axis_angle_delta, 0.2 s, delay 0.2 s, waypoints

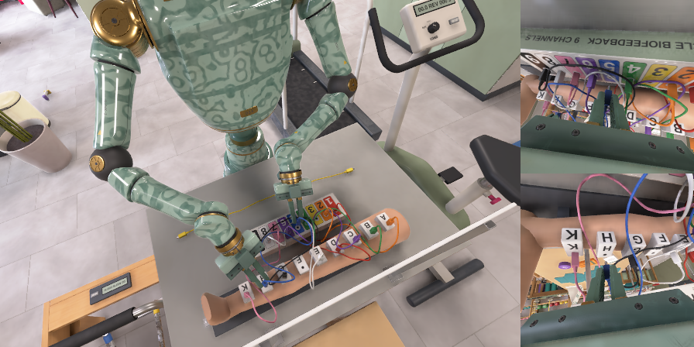R 594 -168 156, 66 25 -71, -35 94 0, 11. L 469 7 96, 74 -20 -65, 26 97 -1, 11. Base. Camera 716 -163 825, -52 15 -84, 40 91 -9

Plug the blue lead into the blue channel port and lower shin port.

right position: 0.0 0.0 -2.4; rotation: -0.63 -0.78 -0.02 0.1; gripper: 0.0
left position: 0.1 -0.1 -2.6; gripper: 0.0
base: 0.0 0.0 0.0
